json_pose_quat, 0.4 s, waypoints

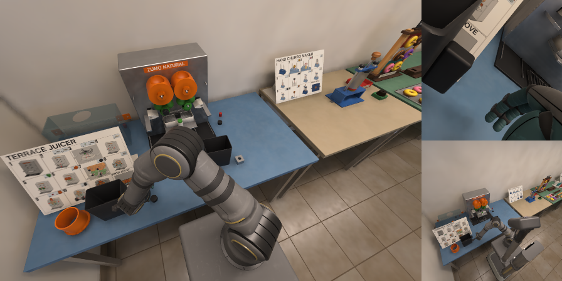R 379 284 69, 0 0 -100, 96 -28 0, 46, tips 12 10 104, 18 69 105, 3 68 105. Base. Camera 11 133 785, 60 -23 -77, -36 -93 0
{"arm": {"position": [0.379, 0.284, 0.069], "rotation": [0.000, -0.799, -0.602, -0.001], "gripper": 0.046, "thumb": [0.012, 0.010, 0.104], "index": [0.018, 0.069, 0.105], "middle": [0.003, 0.068, 0.105]}, "base": [0.000, 0.000, 0.000]}

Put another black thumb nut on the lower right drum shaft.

{"arm": {"position": [0.377, 0.282, 0.019], "rotation": [-0.002, -0.730, -0.684, -0.002]}}
